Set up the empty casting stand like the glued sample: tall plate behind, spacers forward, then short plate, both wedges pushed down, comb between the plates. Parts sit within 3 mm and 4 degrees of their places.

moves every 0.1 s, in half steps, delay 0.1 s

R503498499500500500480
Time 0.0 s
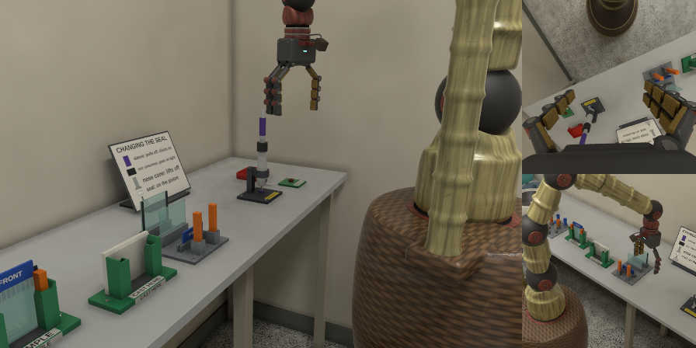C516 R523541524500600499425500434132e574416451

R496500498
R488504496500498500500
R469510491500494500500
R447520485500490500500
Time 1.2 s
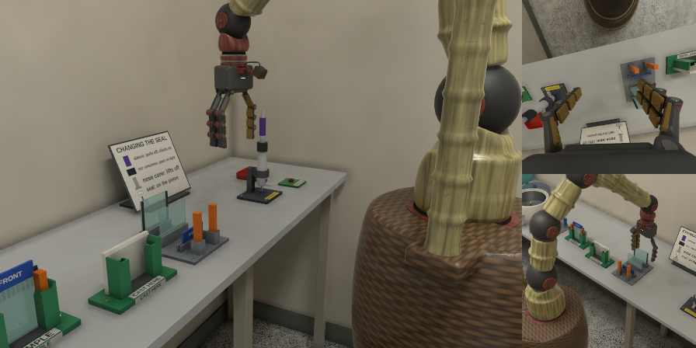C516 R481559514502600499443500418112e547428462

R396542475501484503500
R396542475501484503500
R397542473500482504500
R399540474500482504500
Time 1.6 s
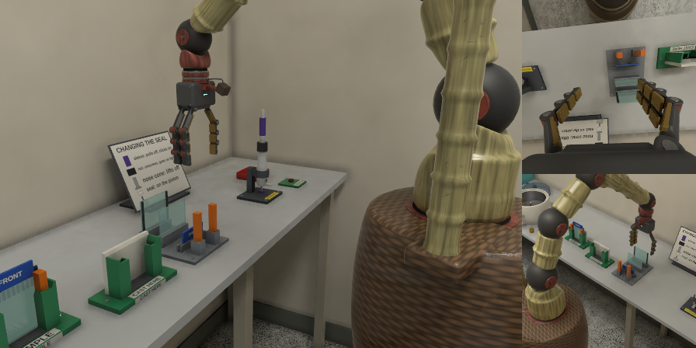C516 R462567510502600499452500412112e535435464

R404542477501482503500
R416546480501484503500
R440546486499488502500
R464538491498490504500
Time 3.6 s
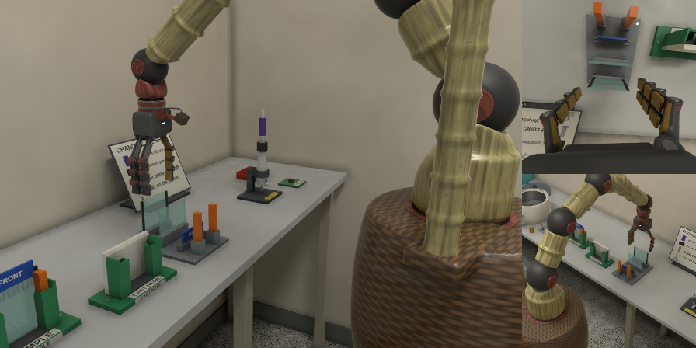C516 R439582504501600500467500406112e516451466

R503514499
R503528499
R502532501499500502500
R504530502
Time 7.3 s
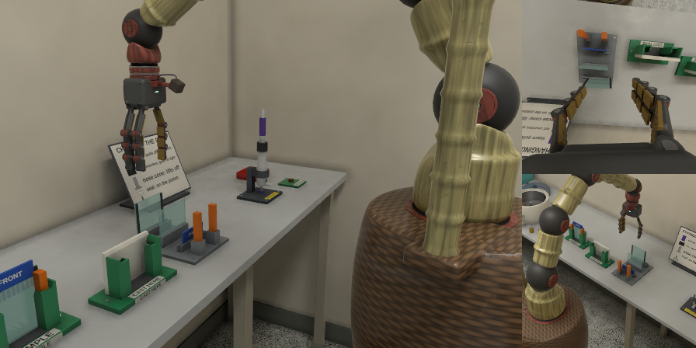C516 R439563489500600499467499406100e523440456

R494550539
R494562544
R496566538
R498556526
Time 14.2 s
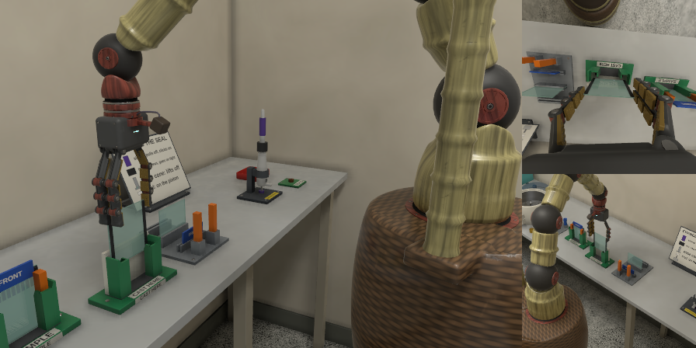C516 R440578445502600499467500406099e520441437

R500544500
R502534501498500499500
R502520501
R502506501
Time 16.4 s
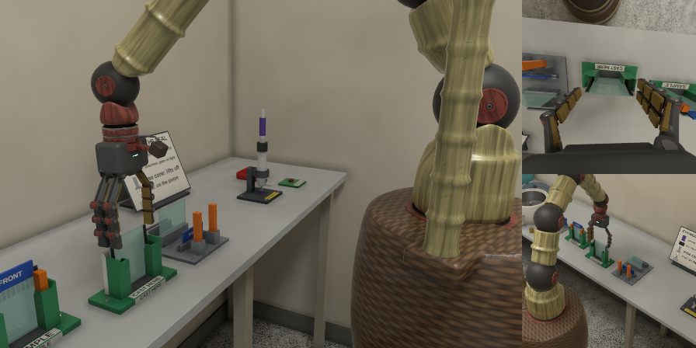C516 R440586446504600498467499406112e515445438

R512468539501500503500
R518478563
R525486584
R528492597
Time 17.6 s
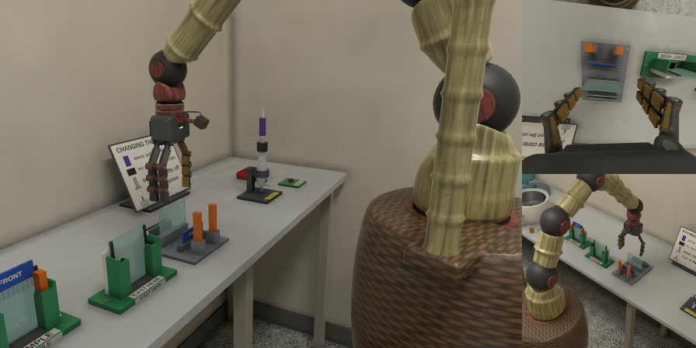C516 R452583495501600498467498406112e523444461

R506514514
R504508504
hold
R503500499502500501500
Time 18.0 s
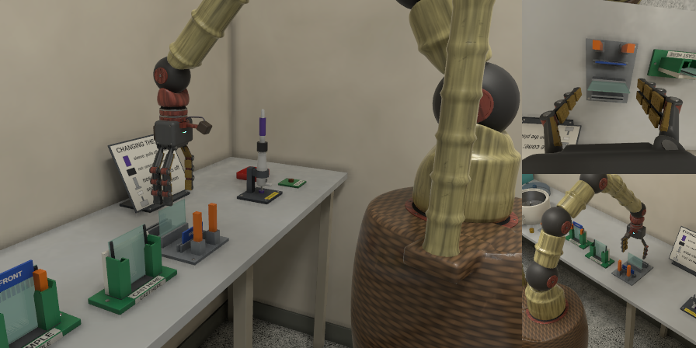C516 R452587498501600499467499406112e522446463

hold
hold
hold
R504508500
R504522500
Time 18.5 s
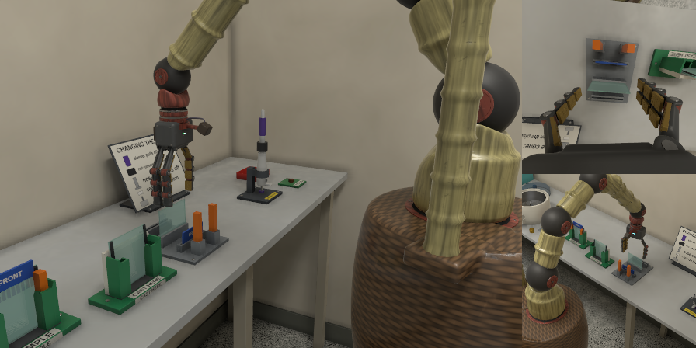C516 R452587498500600499467499406112e522446463

R504530500
R502526501
R503514499
hold
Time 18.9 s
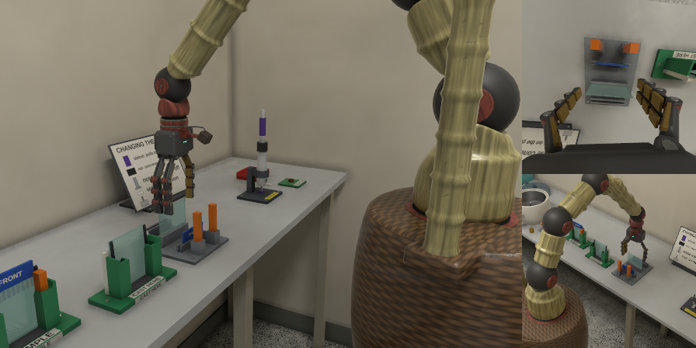C516 R452592498500600499467499406112e520449464

hold
R504494500500500500484
hold
hold
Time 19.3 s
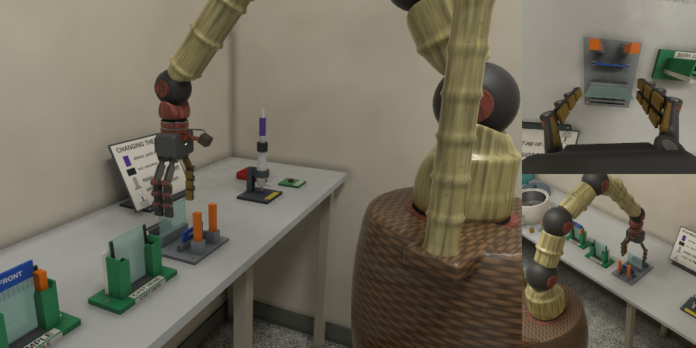C516 R453593498500600499467499406112e520449464

hold
hold
hold
hold
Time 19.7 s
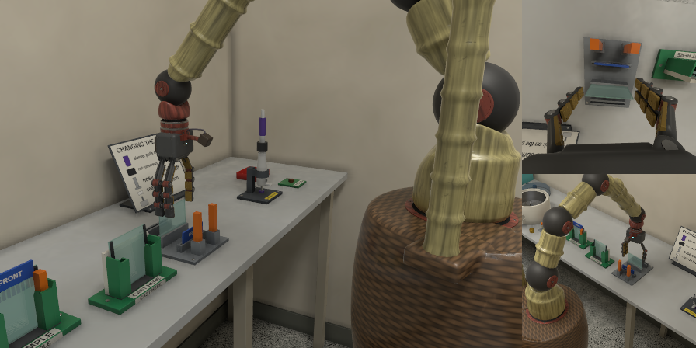C516 R453593498501600499467499406101e520449464

hold
hold
R503498499500500500496
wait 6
R503488499
R503476499
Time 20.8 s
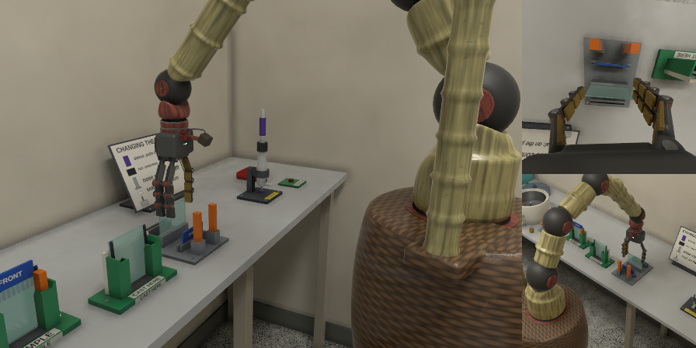C516 R453593498500600499467499406098e520449464

R502450501
R504428497
R501406489
R500400478
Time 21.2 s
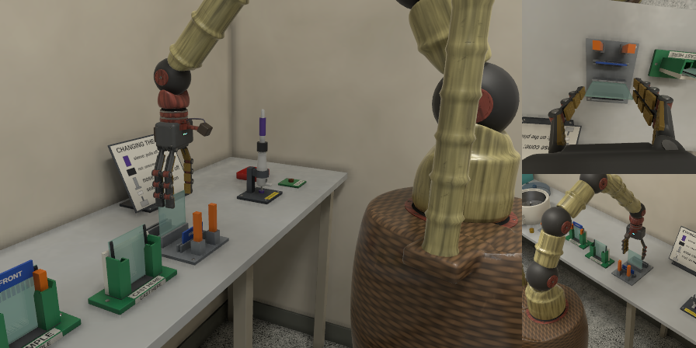C516 R453585498500600499467500406098e523445463

R496404458
R494416437
R491436415
R488454403
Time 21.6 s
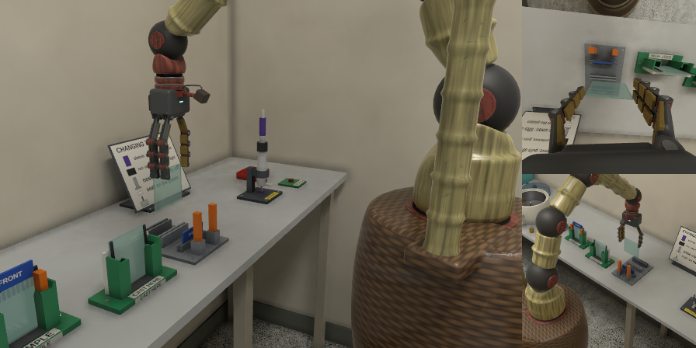C516 R452566490500600500467500406098e530435455

R488474394
R487484391
R488492389
R490496390
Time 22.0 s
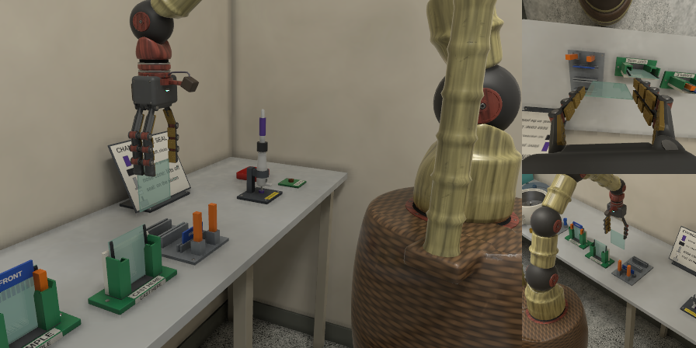C516 R449560469501600500467500406098e532431445

R491498402
R493500416
R495506442
R497512465
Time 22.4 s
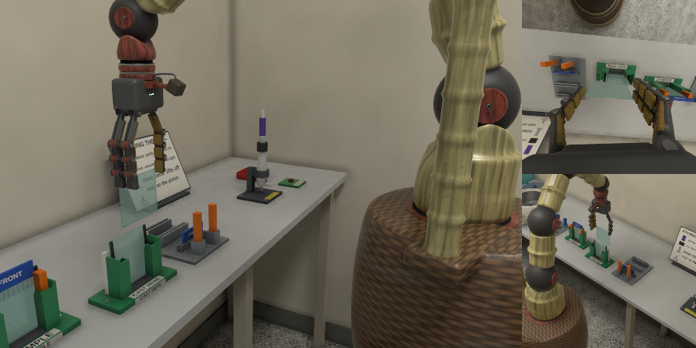C516 R446560448501600500467501406098e532431437

R499510484
R502504492
R503500495
R504498497
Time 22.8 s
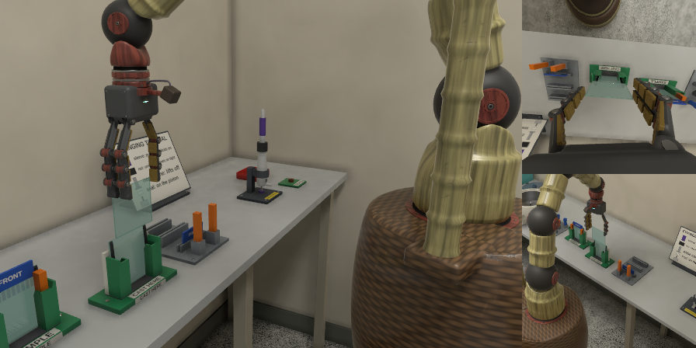C516 R445563443501600500467500406098e530432435

hold
hold
hold
R503506499
R502516501
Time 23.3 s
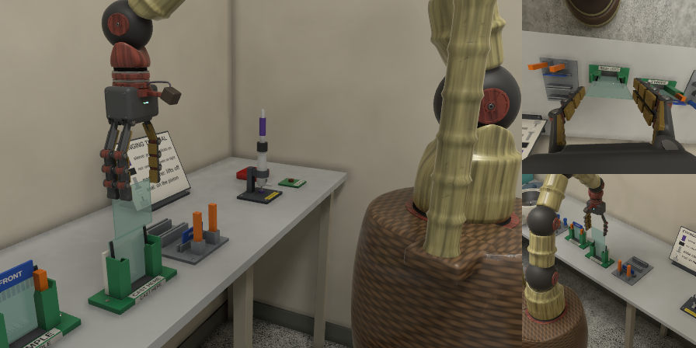C516 R445563443501600499467500406098e530432435

R499524502
R493522505
R490524506
R492526507
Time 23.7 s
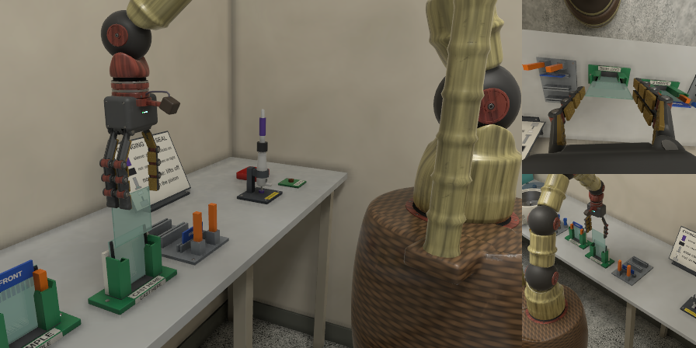C516 R444568443501600499467500406098e527434435

R496532503
R502536501
R503538499
R503538499
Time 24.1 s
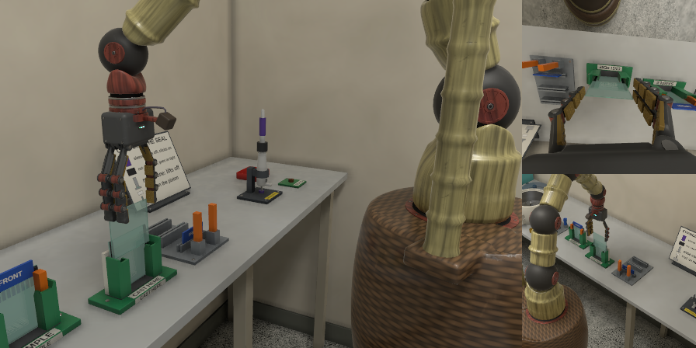C516 R443575444501600499467500406098e523438436

R502540501
R504544500
R502540501
R504538500
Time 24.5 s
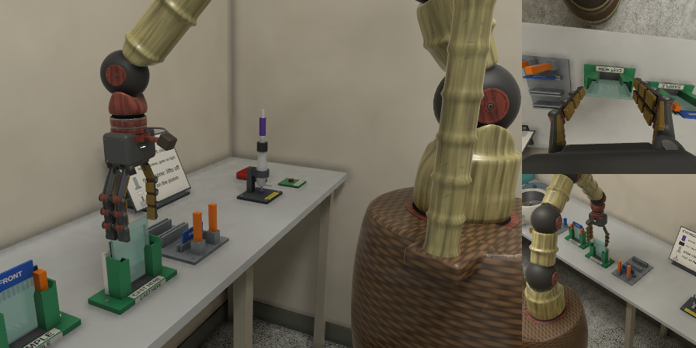C516 R443584444501600499467500406099e519442437

R504528500
R504518500
R503506499
hold
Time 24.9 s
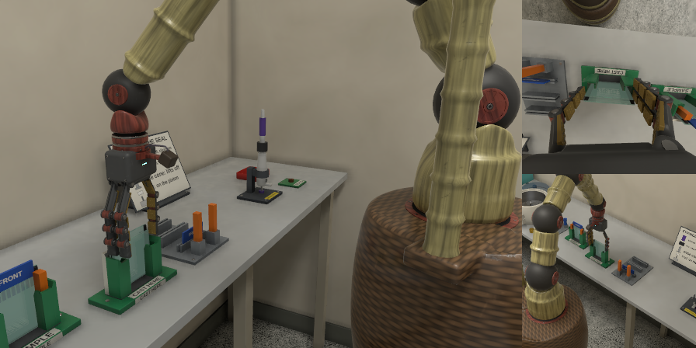C516 R443591444501600500467500406098e516446437

hold
R503498499500500500510
hold
hold
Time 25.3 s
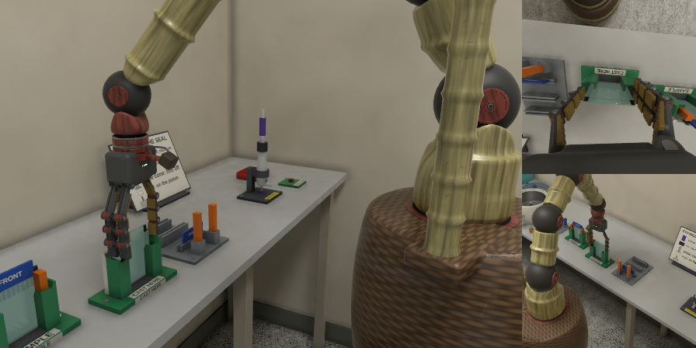C516 R443592444501600500467500406098e516446437

hold
hold
hold
hold
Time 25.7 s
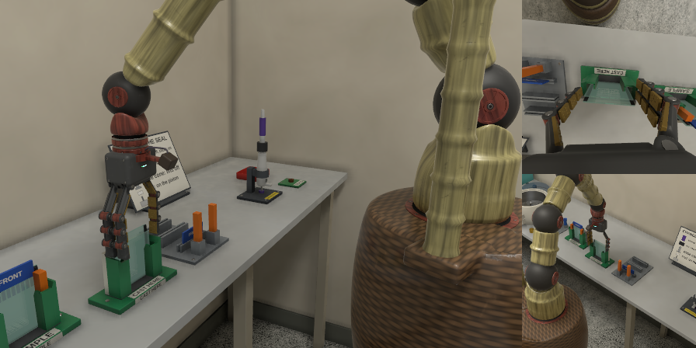C516 R443592444501600500467500406109e515446437

hold
R503488499
R503478499499500502460
R504460502499502502460
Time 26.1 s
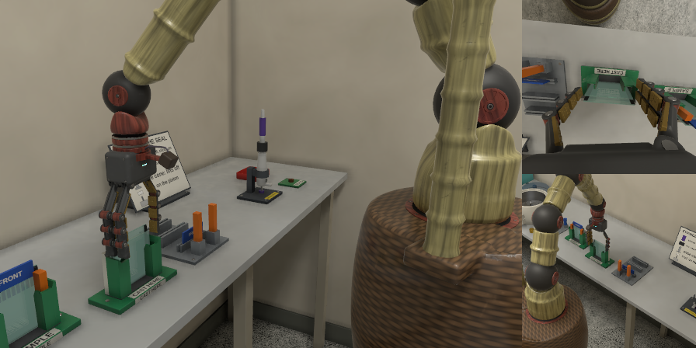C516 R443591444501600500467500406109e516446437

R508448506500502500460
R516446517500502500500
R527456531501504498500
R539470551500506500460
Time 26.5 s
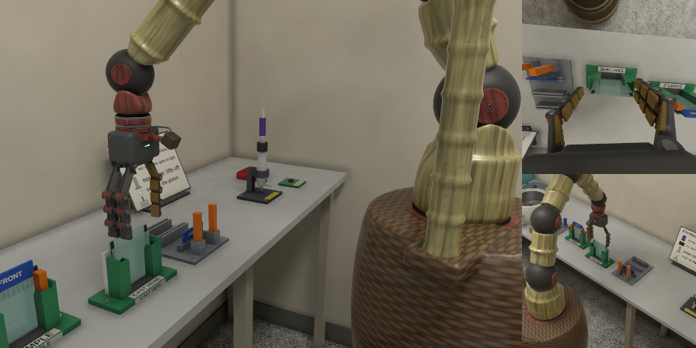C516 R445581448500600500465500406096e522439438

R550482565500506500460
R560492577500506500460
R563494580501508498460
R563496580501508498460
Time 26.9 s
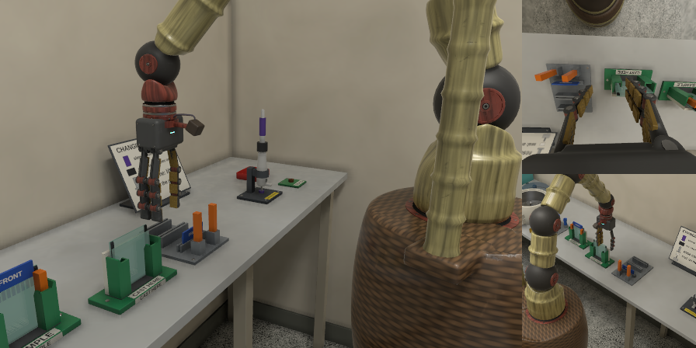C516 R455579460500600499461499408065e528436443

R560496577503508499467
R556500568503506499500
R546502556503506499500
R532508538
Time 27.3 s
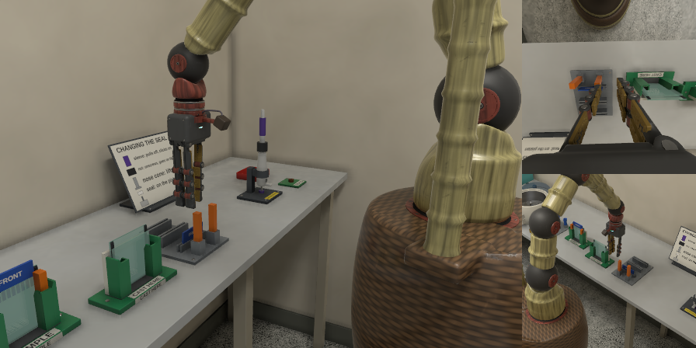C516 R466579475500600499457499410028e534434449

R520512523500502500500
R511510510500502500500
R506506505
hold
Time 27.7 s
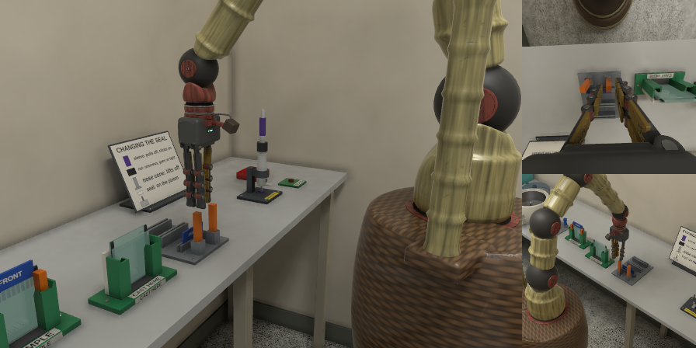C516 R469582480500600499455499411027e535434452

hold
R503498499
hold
hold
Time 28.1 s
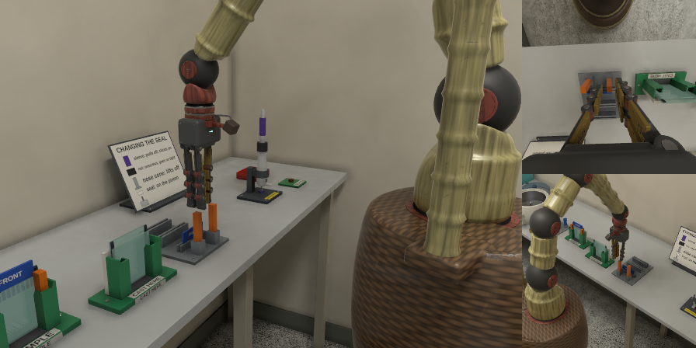C516 R470582480500600500455500411027e535435453

hold
hold
R502510501
R502522501
R503530499
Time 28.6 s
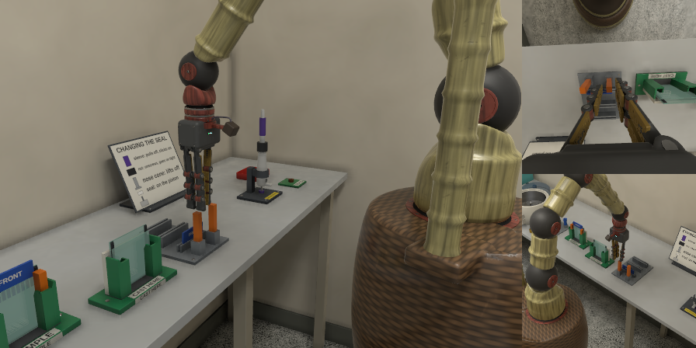C516 R469584480500600500455500411027e534435453

R503526499
R503514499
hold
hold
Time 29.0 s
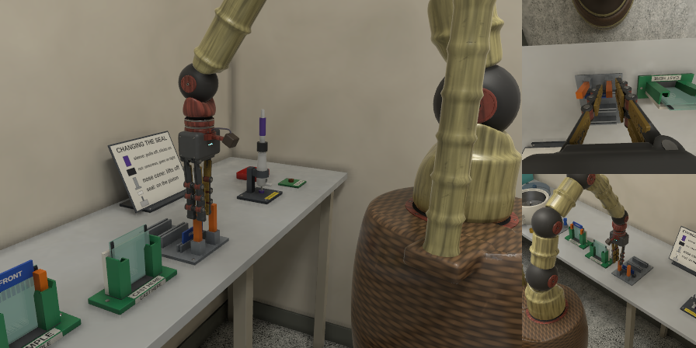C516 R469589480500600500455500411027e531438454

R504496500500500500481
hold
hold
hold
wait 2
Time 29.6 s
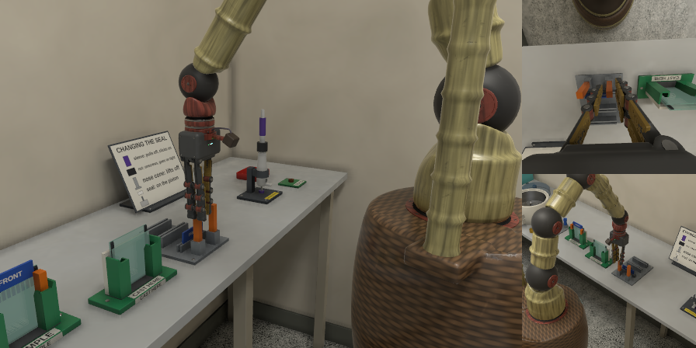C516 R470589480501600500455500411027e531438454

hold
hold
hold
hold
hold
